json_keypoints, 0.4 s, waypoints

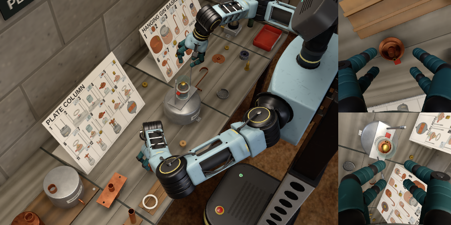R 467 -16 322, 26 11 -96, 88 39 29, 28, tips 19 -22 131, 19 23 131, -19 23 131, -19 -23 131. L 411 311 64, 3 0 -100, 35 94 2, 56, tips 19 36 131, 19 -36 131, -19 -36 131, -19 36 131. Base. Camera -19 843 1358, 32 -48 -82, -83 -56 0
{"right": {"points": [435.9, -29.8, 436.6, 446.1, -25.3, 314.7, 488.4, -6.7, 328.4], "thumb": [18.8, -21.6, 130.7], "index": [18.6, 22.8, 131.2], "middle": [-18.6, 22.8, 131.0], "ring": [-18.6, -22.8, 131.0]}, "left": {"points": [407.0, 310.6, 184.3, 424.1, 346.6, 64.9, 397.5, 275.6, 63.8], "thumb": [19.0, 36.2, 130.8], "index": [18.6, -35.7, 130.8], "middle": [-18.6, -35.6, 130.9], "ring": [-18.6, 35.7, 130.9]}, "base": [0.0, 0.0, 0.000]}

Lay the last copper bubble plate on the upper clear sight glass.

{"right": {"points": [431.2, -144.4, 428.4, 452.0, -141.8, 308.7, 485.3, -126.9, 321.0], "thumb": [18.8, -19.1, 130.2], "index": [18.6, 17.7, 130.1], "middle": [-18.6, 17.7, 130.0], "ring": [-18.6, -17.7, 130.0]}, "left": {"points": [407.9, 305.0, 178.2, 418.9, 341.4, 58.2, 397.4, 268.4, 58.2], "thumb": [18.9, 36.0, 130.9], "index": [18.6, -36.0, 130.8], "middle": [-18.6, -35.1, 131.0], "ring": [-18.6, 36.0, 130.9]}, "base": [0.1, 0.0, 0.000]}
